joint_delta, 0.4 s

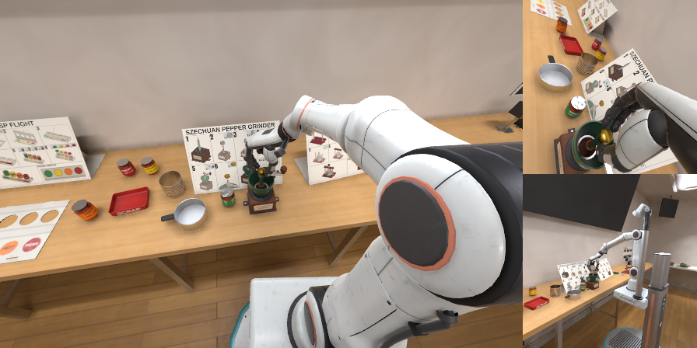R joints -3 -2 119 26 54 -89, 524 146 1016, -2 0 -100, 58 81 -1, 35, tips 21 39 177, 33 95 178, 9 95 178, -14 58 93, -31 56 84. Torso joints 487. Base. Head -1 48. Camera 19 155 1551, 67 -1 -74, -2 -100 0

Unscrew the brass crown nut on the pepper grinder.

R446433568413325878500t500500500m500499500r500500500l501499501 B500500500
